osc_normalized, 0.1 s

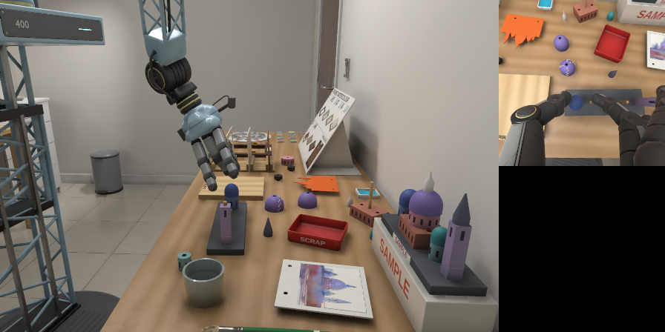R 623 76 133, 53 10 -84, 21 -98 2, 35, tips 0 -31 176, 30 125 157, 0 28 178, -30 121 160. Base. Camera 912 -757 410, -27 92 -30, 96 28 -1

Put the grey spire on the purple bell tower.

[0.100, -0.089, 0.024, -0.029, 0.042, 0.071, 0.62, 0.000, -0.014, 0.006, 0.000, 0.018, -0.009, 0.000, 0.030, 0.012, 0.000, 0.017, -0.017, 0.000, 0.000, 0.000]
